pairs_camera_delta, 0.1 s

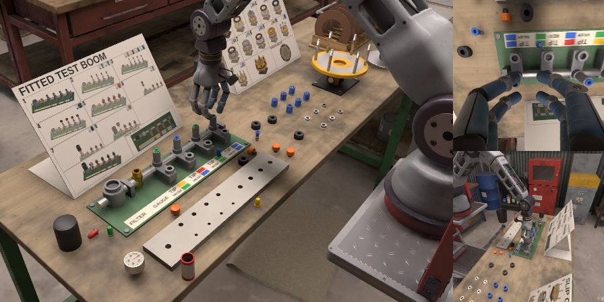R -47 -116 1224, -3 80 61, -64 45 -63, 24, tips 18 -20 146, 18 20 146, -18 20 146, -18 -20 146. Base. Camera 1576, 3 -79 -61

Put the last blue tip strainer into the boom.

position x=+49 y=-1 z=+19 rotation rx=+0.0 ry=+0.1 rz=-0.1 grip=+1 thumb thumb_x=+0 thumb_y=+0 thumb_z=+0 index index_x=+0 index_y=+0 index_z=+0 middle middle_x=+0 middle_y=+0 middle_z=+0 | base forward=+0 left=+0 turn_left=+0.0
